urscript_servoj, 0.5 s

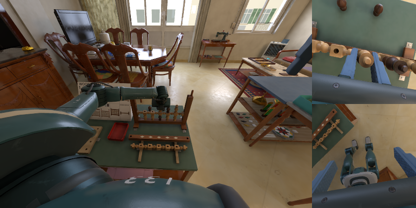R joints 152 27 -121 89 -38 97 -131, 393 -138 590, 0 0 -100, 0 -100 0, 110. L joints 68 44 -84 86 -130 73 -104, 575 291 166, 36 21 -91, 47 -88 -1, 25. Torso joints 485. Base. Head 31 41. Camera 102 44 662, 65 39 -65, 52 -86 0
servoj([2.6566, 0.4725, -2.1122, 1.5523, -0.6579, 1.6899, -2.2784]) # right
rq_move(0) # right
servoj([1.1830, 0.7752, -1.4602, 1.5040, -2.2662, 1.2766, -1.8114]) # left
rq_move(196) # left
set_torso([0.485])
set_base([0.000, 0.000, 0.0000])
set_head([0.5410, 0.7073])

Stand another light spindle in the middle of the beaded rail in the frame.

servoj([2.6555, 0.4714, -2.1124, 1.5505, -0.6580, 1.6902, -2.2792]) # right
servoj([1.1720, 0.7690, -1.4652, 1.4923, -2.2768, 1.2610, -1.8065]) # left
rq_move(220) # left
set_base([0.000, 0.000, 0.0002])
